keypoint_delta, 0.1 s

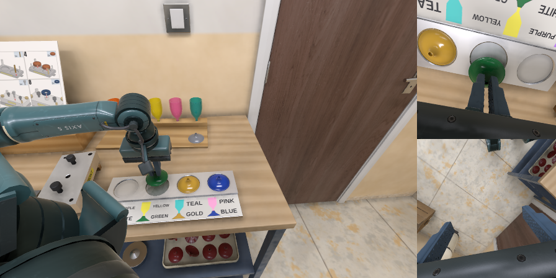R 401 118 61, 0 100 0, -82 0 57, 110. L -152 387 350, -2 99 15, -100 -1 -7, 8. Base. Head 35 38. Camera 451, 0 61 79, 100 0 0

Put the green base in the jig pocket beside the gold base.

R500500500 L501501496505501499496500499
